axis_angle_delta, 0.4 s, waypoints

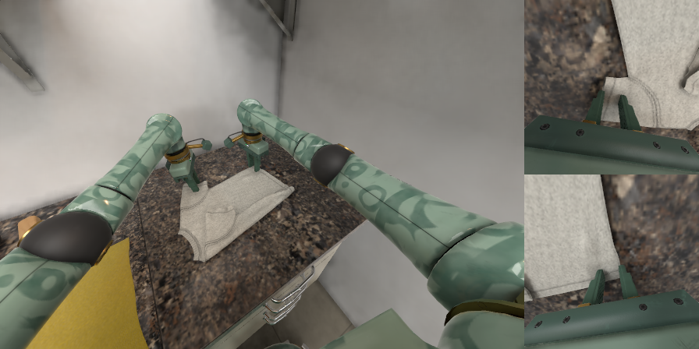R 658 -175 427, 1 -1 -100, 92 38 1, 26. L 632 43 428, -1 -12 -99, -98 17 -1, 26. Base. Head -20 43. Camera 168 -28 860, 69 -25 -68, -34 -94 0

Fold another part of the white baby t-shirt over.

right position: -0.6 -0.2 -0.4; rotation: 0.91 0.39 0.14 0.1; gripper: 1.2
left position: -0.6 0.1 -0.3; rotation: 0.33 0.64 0.70 0.6; gripper: 1.2
base: 0.0 0.0 0.0
